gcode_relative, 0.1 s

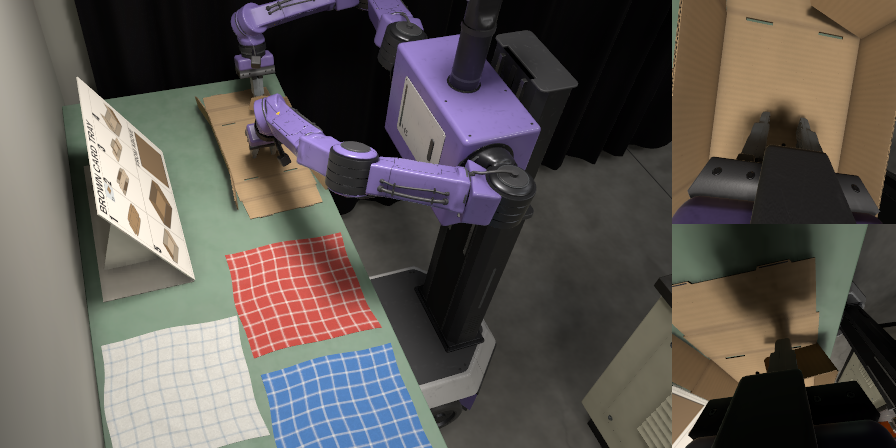R 362 -463 37, -1 31 -95, -100 -4 0, 0. L 399 -285 20, 1 -42 -91, -100 -1 0, 40. Base. Camera 706 937 1185, -26 -60 -75, -94 33 7

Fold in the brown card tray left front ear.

T1 G91 G1 X12.7 Y-4.4 Z7.4 A0.0 B0.0 C0.0 S0.2
T2 G91 G1 X0.0 Y0.0 Z0.0 A0.0 B0.0 C0.0 S40.0
